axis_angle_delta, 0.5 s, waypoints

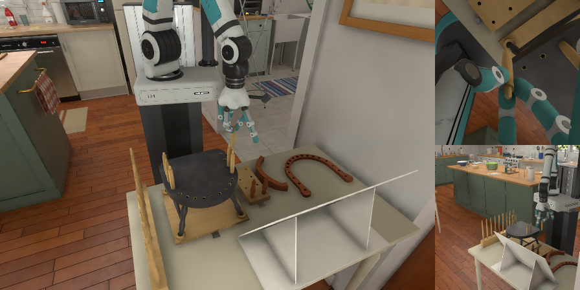R 320 224 247, 1 1 -100, 22 -98 0, 5, tips 0 -11 145, 97 -32 142, 6 9 146, -6 8 146, -92 -30 144. Base. Camera 996 66 662, -81 12 -58, 15 99 0

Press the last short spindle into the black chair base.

position: 4.7 -3.6 0.6; rotation: -0.99 0.13 -0.04 1.1; gripper: 1.1; thumb: 0.0 2.4 -1.8; index: -0.1 0.1 0.1; middle: -1.4 -2.0 -1.7; ring: 1.4 -1.9 -1.6; little: 0.2 0.1 0.1
